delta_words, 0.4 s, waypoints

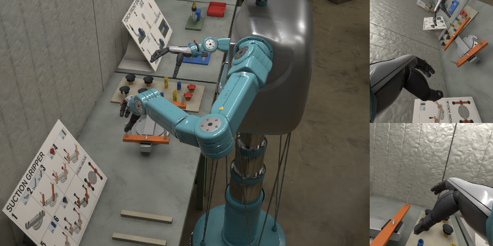R -78 1145 1791, -58 69 -44, -82 -50 28, 96, tips 15 -12 123, 23 106 124, 6 106 125. L -189 1046 1302, -42 91 5, 19 15 -97, 53, tips 15 -13 124, 24 -80 126, 6 -81 126. Base. Camera 2167, 1 63 78, 100 -1 0

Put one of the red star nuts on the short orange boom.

R right 45 down 45 near 17 tipaway 26 ccw 29 tipright 12t500500500m500500500 L right 0 close 1t500500500i500500500m500500500
